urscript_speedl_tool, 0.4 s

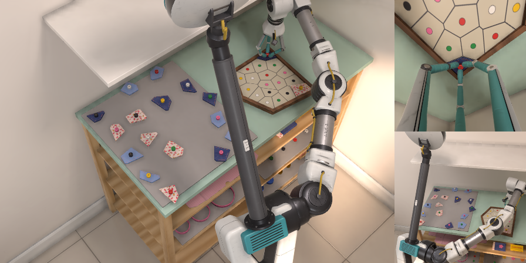R 290 1412 1397, -1 99 12, -84 -7 54, 11, tips 0 -10 199, 10 6 199, -11 6 199. Base. Camera 1445, 0 81 58, 100 0 0

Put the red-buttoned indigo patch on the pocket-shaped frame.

speedl(in_tool([-0.002, 0.000, -0.019, 0.00, 0.00, 0.00]), a=5)
rq_move(231)
set_thumb([0.000, -0.019, 0.004])
set_index([0.030, 0.013, 0.008])
set_middle([-0.030, 0.014, 0.009])
set_base([0.000, 0.000, 0.000])
